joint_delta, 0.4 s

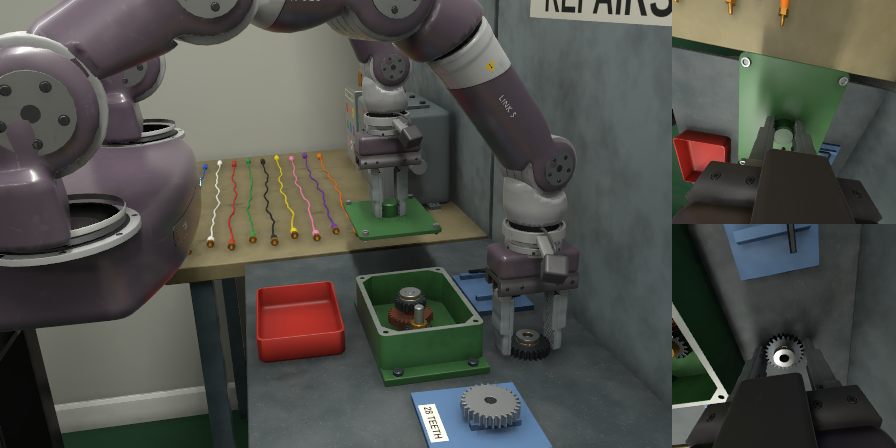R joints -16 59 23 60 -1 39 -75, 535 -55 15, -1 -1 -100, 100 2 -1, 53. L joints 8 26 32 98 0 24 83, 424 239 100, 0 0 -100, 100 2 0, 27. Torso joints 788. Base. Camera 239 -709 428, 10 93 -34, 99 -12 -6

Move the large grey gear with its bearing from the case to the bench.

R500502500499500499501515 L500498499501500501500490 B500500500
